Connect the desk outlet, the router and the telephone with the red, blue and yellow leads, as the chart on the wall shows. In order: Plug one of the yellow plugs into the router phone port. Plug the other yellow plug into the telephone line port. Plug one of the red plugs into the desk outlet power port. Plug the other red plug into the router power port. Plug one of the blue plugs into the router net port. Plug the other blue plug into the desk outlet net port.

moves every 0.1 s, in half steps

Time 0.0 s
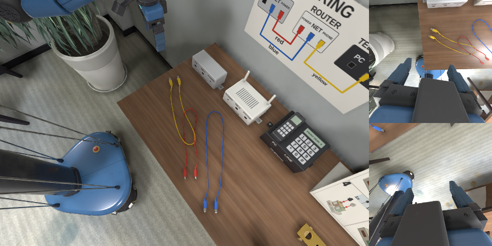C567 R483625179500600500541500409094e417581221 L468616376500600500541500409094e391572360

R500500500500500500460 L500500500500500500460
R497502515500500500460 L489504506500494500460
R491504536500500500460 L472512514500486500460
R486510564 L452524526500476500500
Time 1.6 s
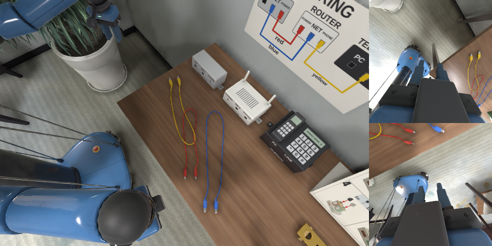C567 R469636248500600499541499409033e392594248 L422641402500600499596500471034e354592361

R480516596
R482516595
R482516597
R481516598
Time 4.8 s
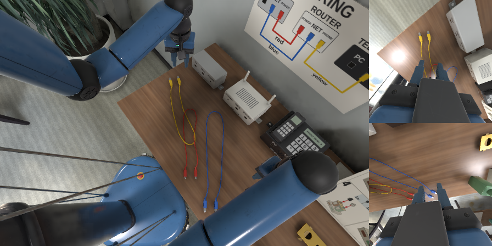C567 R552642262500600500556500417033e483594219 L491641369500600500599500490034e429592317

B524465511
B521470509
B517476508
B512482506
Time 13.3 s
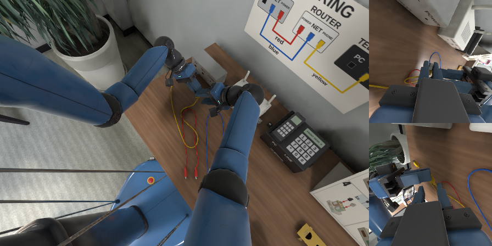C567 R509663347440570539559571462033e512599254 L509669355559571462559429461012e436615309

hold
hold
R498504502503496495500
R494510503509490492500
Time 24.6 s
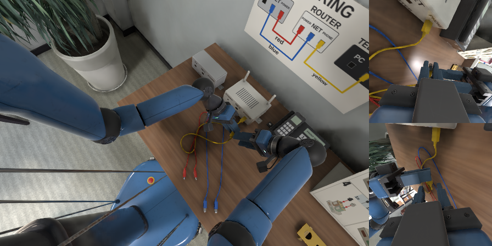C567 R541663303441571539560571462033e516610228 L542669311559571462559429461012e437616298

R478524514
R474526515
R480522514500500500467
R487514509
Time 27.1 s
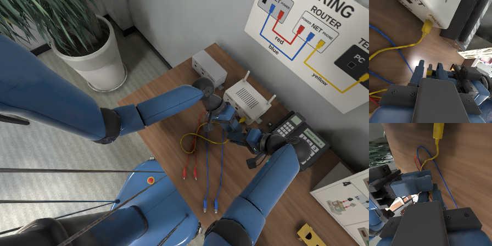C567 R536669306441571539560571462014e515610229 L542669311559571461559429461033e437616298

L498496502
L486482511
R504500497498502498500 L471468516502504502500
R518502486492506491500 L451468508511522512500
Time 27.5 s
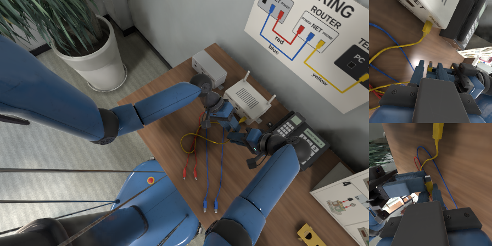C567 R536669306441571538560570461014e515610229 L539665313558571461559430460033e435616297

R537506470488510480500 L440474496519542525500
R560508453480516469500 L443490481528556529500
R576510440473520465500 L451508469536564530500
R581510435468522461500 L454514464540566527500
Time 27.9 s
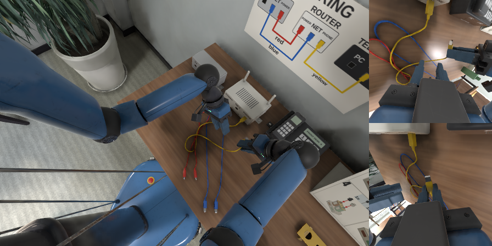C567 R548670296461586532566550445014e512612224 L527663310528588461549452427033e439616298

R583510433466522462500 L455514466541566522500
R583510433464522462500 L457512468542568516500
R583512435464522464500 L457510468538572509500
R580522452468518472500 L458510463527574503500
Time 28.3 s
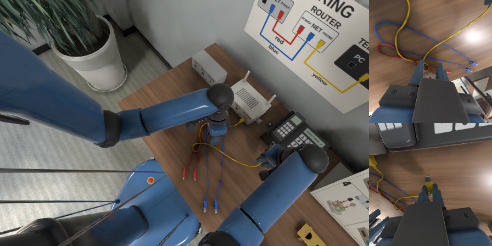C567 R566673282491599512565515425014e511613223 L518666303502599484507484402033e439616295

R574534473475514478500 L457512459516578501500
R556532497485508487500 L459512457510580500500
R537520513 L459512455506578499500
R519508513 L459510455504580497500
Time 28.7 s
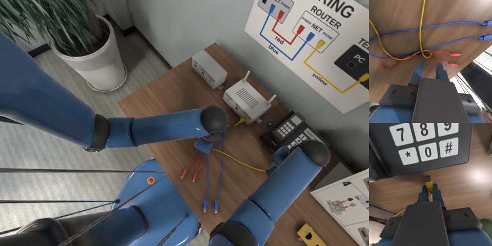C567 R579679280501600500560500420014e518609228 L508668293496600494450493414033e431617292

R505502505 L459510455503580495500
L458510453503580495500
L458510453501580496500
L461512455501578496500
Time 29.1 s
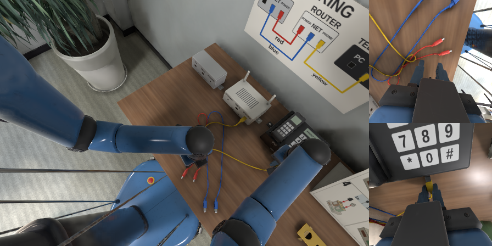C567 R579679280501600500560500420014e518609229 L499671283497600499409497459033e421617293

L463510458501574496500
L471508465499560496500
L479506476500544498500
L489504486500524498500
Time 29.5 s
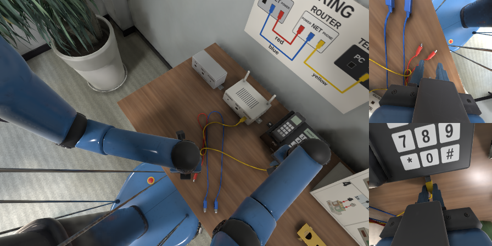C567 R579680280501600500560500420014e518609229 L493673276500600500400500504033e415616295

L497500494
hold
hold
hold
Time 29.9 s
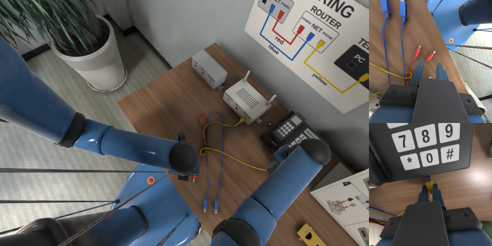C567 R580680280501600500560500420014e518609229 L492673275500600500400500507033e415616295

R502498498
R505498495500500502500
R507496495498500502500
R510498500
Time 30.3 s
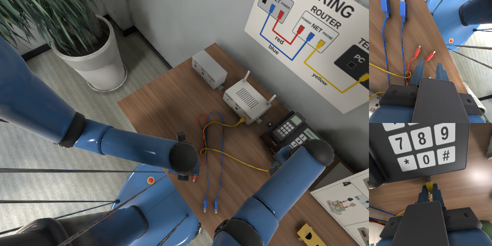C567 R581679279500600500560500420014e519609229 L492673275500600500400500507033e415616295

R509498504
R509498506
R507500507
R509500506
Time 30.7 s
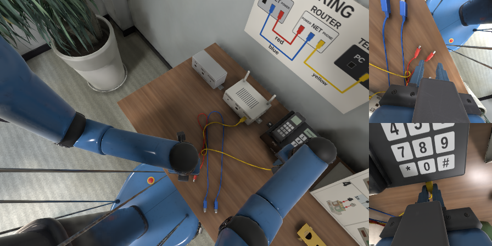C567 R583679281500600500560500420014e521607231 L492673275500600500400500507033e415616295

R510498508
R510498508
R510498508
R512498510
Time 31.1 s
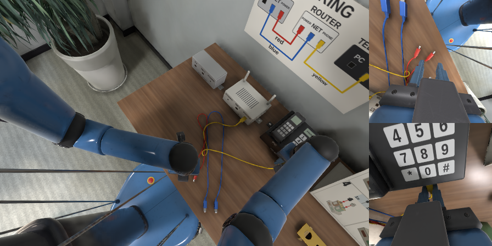C567 R584679282500600499560500420014e523606232 L492673275500600500400500507033e415616295

R514498509
R516500511
R519500515
R517500515
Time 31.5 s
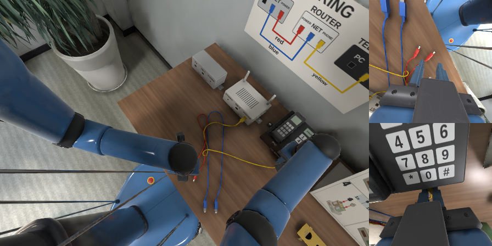C567 R585679283499600499560500420014e525604234 L492672275501600500400501507033e415616295

R519498515
R524498518
R505504503500500500500
R503500504502500498500
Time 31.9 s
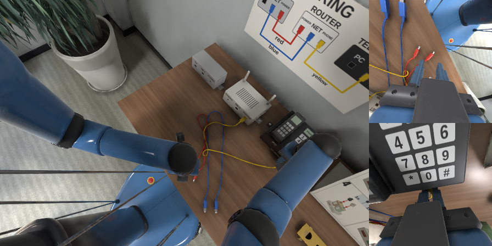C567 R585679283498600498560500420014e526604235 L492673275501600500400501507033e414616295

hold
hold
R505500505
hold
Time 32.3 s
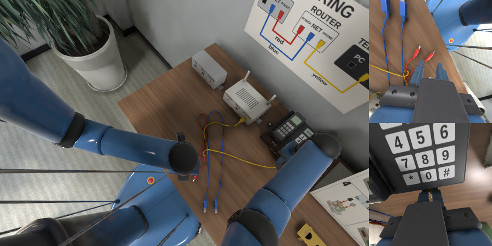C567 R585679283499600498560499420014e526604234 L492673275500600500400500507033e415616295

R505500505502500498500
R503498504504500497500
R500498502
R498498500
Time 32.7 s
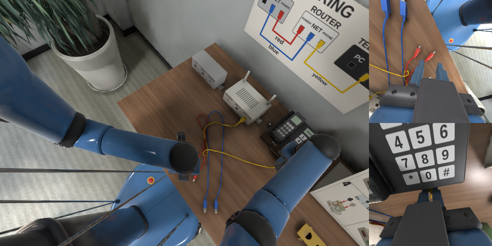C567 R585679283499600499560500420014e525605233 L492673275500600500400500507033e415616295

hold
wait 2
R498496500502500500519
hold
hold
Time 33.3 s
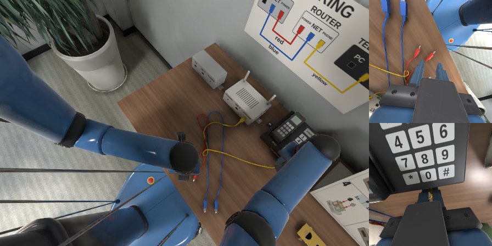C567 R585679283499600500560500420014e524605233 L493673275500600500400500507033e415616295

hold
hold
hold
hold
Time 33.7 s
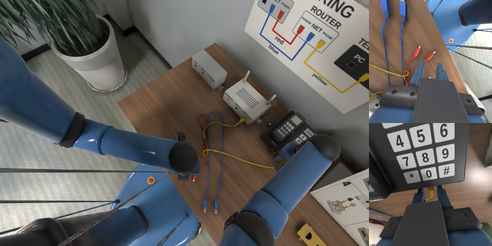C567 R585679283500600500560500420033e524605233 L492673275500600500400500507033e415616295

R497486496 L500502500500506500500
R492462489 L502502500500514500500
R481448465 L502502500500524500500
R468448439 L502504498500532500500
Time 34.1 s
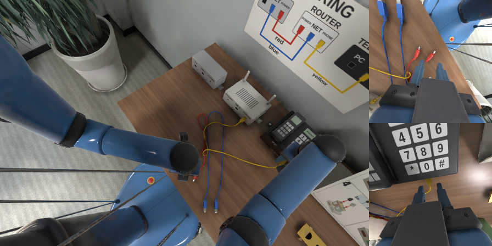C567 R583672279500600500560500420033e520608229 L493673275500600500401500517033e415616295

R460458420 L500504498500536500500
R458470412498500500500 L502504498500536500500
R465482423 L502506498500536500500
R474490442 L502506500500534500500
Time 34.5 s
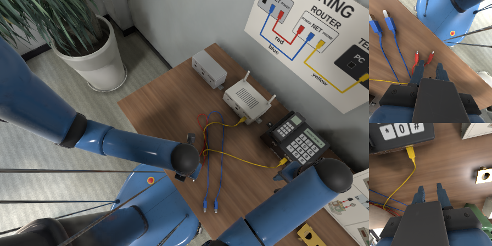C567 R574665262500600500560500420033e508614218 L493674275500600500410500543033e415616295

R485494466 L502504502500528500500
R493498487 L502502500500522500500
L500502500500514500500
hold
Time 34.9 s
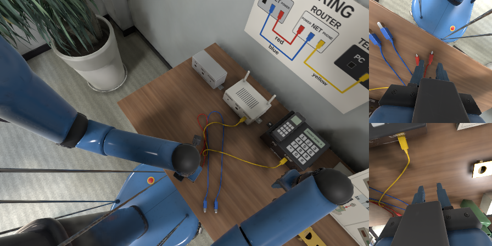C567 R572664258500600500560500420033e506615215 L493675275500600500419500558033e416616295

hold
hold
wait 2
L500512500
L500526500
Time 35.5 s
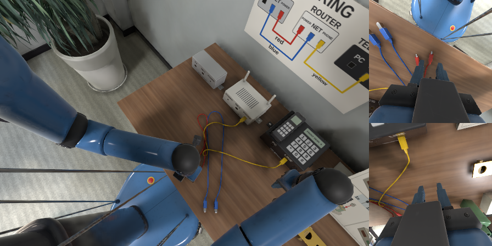C567 R572664258500600500560500420033e506615215 L493676275500600500419500558033e416616295

L500536500
L498540500
L498534500
L500524500502500498467
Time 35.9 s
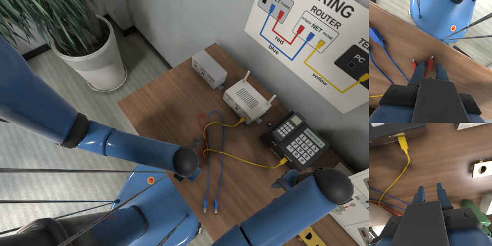C567 R572664258500600500560500420033e506615215 L493684275500600500419500558033e416616295

L500514500
L498506500500500500500
L500500500
hold
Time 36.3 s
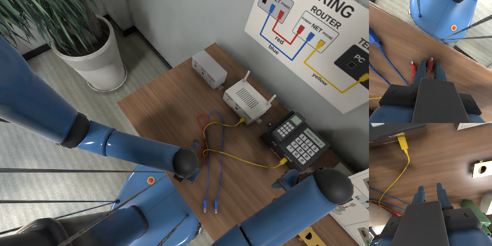C567 R572664258500600500560500420033e506615215 L493686275500600500419500558018e416616295

hold
hold
hold
hold
L501474504500496500500
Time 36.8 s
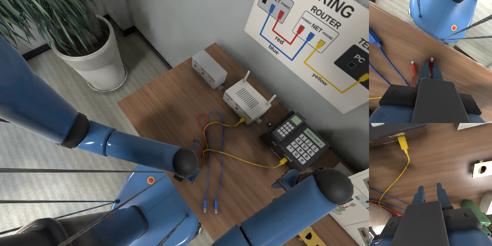C567 R572664258500600500560500420033e506615215 L493686275500600500419500558011e416616295

L503450514500488500500
L506446542500462500500
L512456573500434500500
L516472591500420502500
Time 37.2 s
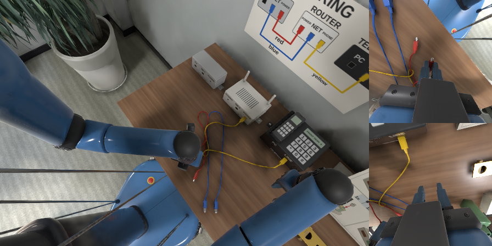C567 R572664258500600500560500420033e506615215 L495675286501600499403501526011e415616293

L517488595500416502500
L517496597502416502500
L517498597502416500500
L517498597502414500500
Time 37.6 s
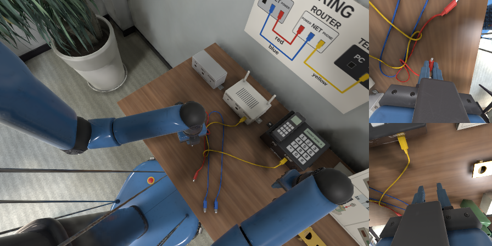C567 R572664258500600500560500420033e506615215 L499674307500600499407500463011e419617291

L515498595502414502500
L517496597502414502500
L517498597502414502500
L517498597502414500500
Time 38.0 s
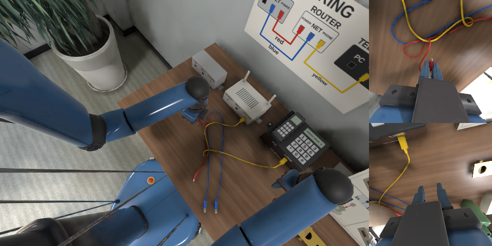C567 R572664258500600500560500420033e506615215 L502673328499600500448500414011e429617293

L517496597500416500500
L517496595500416502500
L515496595500416502500
L517496595502416500500
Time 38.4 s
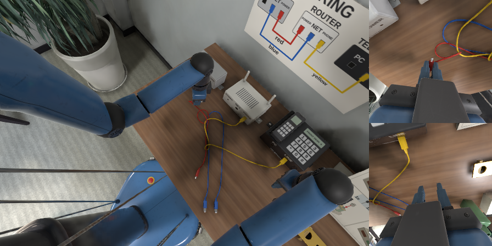C567 R572664258500600500560500420033e506615215 L506673349499600499510499401011e440615302

L519500594502416500500
L524512593500424500500
L531522586500436500500
L535526562502464500500
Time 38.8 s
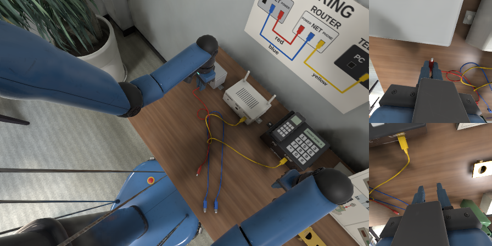C567 R572664258500600500560500420033e506615215 L512676368499600499559499419011e451610314

L532524537502488500500
L519514515
hold
hold
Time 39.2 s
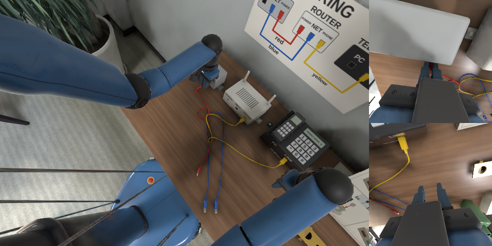C567 R572664258500600500560500420033e506615215 L515679371499600499561500420011e457607319

L500498498
hold
hold
L502500500
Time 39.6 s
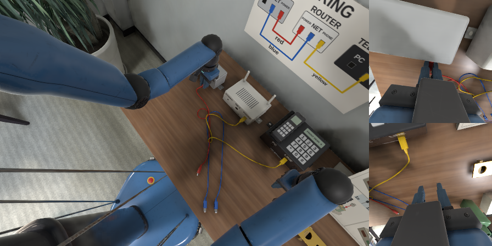C567 R572664258500600500560500420033e506615215 L515679371499600499560500420011e457607319

L504498501502500500500
L507498503
L507498505
L507498507
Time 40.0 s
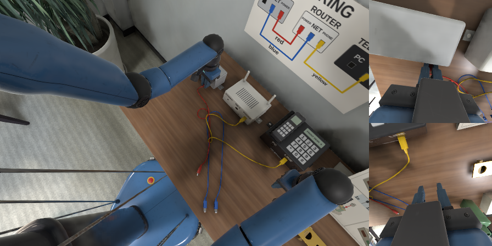C567 R572664258500600500560500420033e506615215 L517679372500600500560500420011e458607320

L507500507
L507500507
L510500508
L512500510
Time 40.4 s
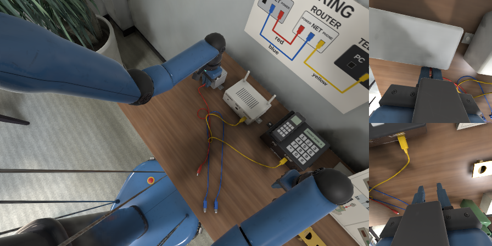C567 R572664258500600500560500420033e506615215 L518679373499600499560500420011e459605321

L513500512502500498500
L515500513
L517500515
L519500515
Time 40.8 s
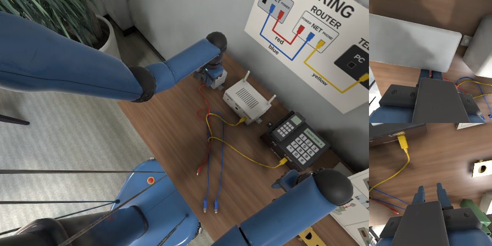C567 R572664258500600500560500420033e506615215 L519679374499600499560500420011e461604323

L519500515
L502502502500500500500
L502500502502500498500
L502500502
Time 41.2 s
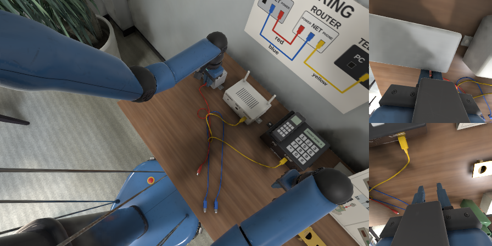C567 R572664258500600500560500420033e506615215 L519679374498600499560500420011e461604323

hold
hold
hold
L502498500502502498500
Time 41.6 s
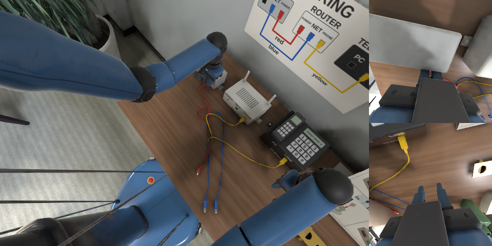C567 R572664258500600500560500420033e506615215 L519679374499600499560500420011e461604323

L500498498
L500498498502500498500
hold
hold
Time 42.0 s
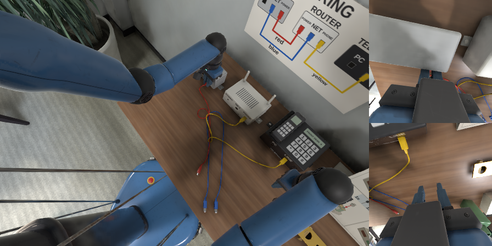C567 R572664258500600500560500420033e506615215 L519679374500600500560500420011e460605322

L500498498500500500522
hold
hold
hold
hold
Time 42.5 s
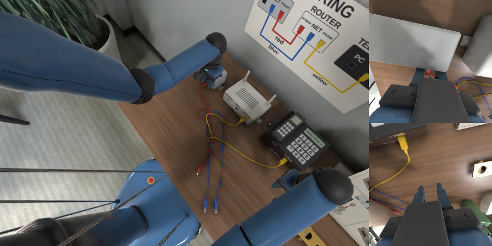C567 R572664258500600500560500420033e506615215 L519679374500600500560500420033e460605322

L498500498
L495488495500502500500
L491466487500508500500
L489456465500524500500
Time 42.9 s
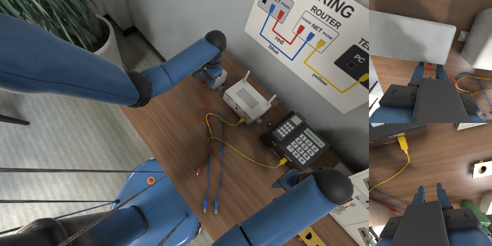C567 R572664258500600500560500420033e506615215 L518674371500600500556500417033e458606320

L487460433500550500500
L486472409500570500500
L488486398500580500500
L490496396500582500500
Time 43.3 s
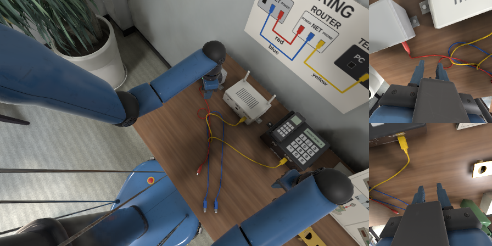C567 R572664258500600500560500420033e506615215 L515669352500600501507501400033e450612308

L490500398498582500500
L488500398498582502500
L488500398500582500500
L488500398500582500500
